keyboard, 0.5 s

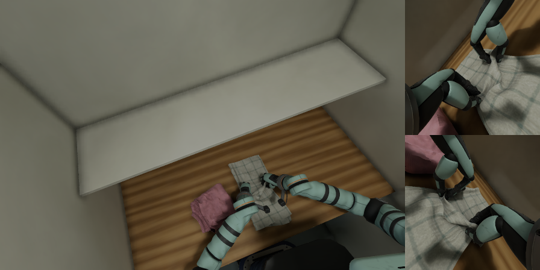R 181 990 315, -7 100 -4, -65 -1 76, 0, tips 14 38 101, 17 49 105, 5 47 105. L 92 990 279, 8 100 1, 1 1 -100, 1, tips 12 -30 104, 18 -40 105, 3 -47 103. Base. Camera 1003, -9 85 52, 99 11 0

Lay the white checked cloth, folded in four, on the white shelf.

R> r24 thumb 0 1 -1 index 0 -1 0 middle 0 -1 0 L> a1 r24 x1 thumb 0 -1 0
